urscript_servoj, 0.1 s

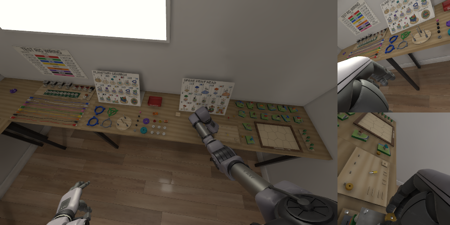R joints 23 14 49 -13 -100 136, 406 -490 104, 1 0 -100, -81 -58 0, 11, tips 15 34 124, 22 59 125, 5 59 125, -12 43 56, -28 40 51. L joints -19 19 133 11 -76 14, 369 320 271, 0 0 -100, -100 0 0, 96, tips 15 12 123, 26 -105 124, 5 -106 125, -16 -106 122, -40 -102 103. Torso joints 762. Base. Head -28 58. Camera 221 -32 961, 47 -25 -85, -47 -88 0
servoj([0.4068, 0.2421, 0.8550, -0.2184, -1.7435, 2.3814]) # right
rq_move(227) # right
set_thumb([0.015, 0.034, 0.124]) # right
set_index([0.022, 0.059, 0.125]) # right
set_middle([0.005, 0.059, 0.125]) # right
set_ring([-0.012, 0.043, 0.056]) # right
set_little([-0.028, 0.040, 0.051]) # right
servoj([-0.3324, 0.3367, 2.3283, 0.1912, -1.3277, 0.2360]) # left
rq_move(0) # left
set_thumb([0.015, 0.012, 0.123]) # left
set_index([0.026, -0.105, 0.124]) # left
set_middle([0.005, -0.106, 0.125]) # left
set_ring([-0.016, -0.106, 0.122]) # left
set_little([-0.040, -0.102, 0.103]) # left
set_torso([0.762])
set_base([0.000, 0.000, 0.0000])
set_head([-0.4879, 1.0125])

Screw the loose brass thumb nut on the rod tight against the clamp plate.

servoj([0.3727, 0.2371, 0.9049, -0.2494, -1.7281, 2.3185]) # right
rq_move(233) # right
set_thumb([0.015, 0.035, 0.124]) # right
set_index([0.022, 0.059, 0.124]) # right
set_middle([0.005, 0.059, 0.124]) # right
set_ring([-0.012, 0.042, 0.056]) # right
set_little([-0.028, 0.039, 0.052]) # right
